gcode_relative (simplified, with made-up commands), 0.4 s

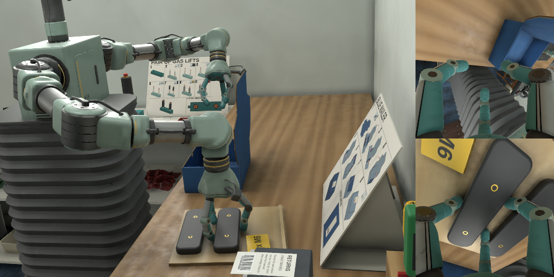R 551 -367 26, 0 0 -100, -100 -9 0, 76, tips 0 -49 147, 38 23 147, -38 23 147. L 449 270 172, 2 -50 -87, 76 -55 34, 62, tips 0 39 147, 34 -19 147, -33 -19 147. Base. Camera 759 -1398 583, -20 93 -30, 98 18 -9

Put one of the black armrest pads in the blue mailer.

T1 G91 G1 X0.0 Y0.0 Z0.0 A0.0 B0.0 C0.0 S56.8
T1 M100 (thumb) 0.0 13.5 -2.0
T1 M100 (index) -2.3 -1.6 -1.6
T1 M100 (middle) 8.2 -4.6 -2.8
T2 G91 G1 X0.0 Y0.0 Z0.0 A0.0 B0.0 C0.0 S61.9
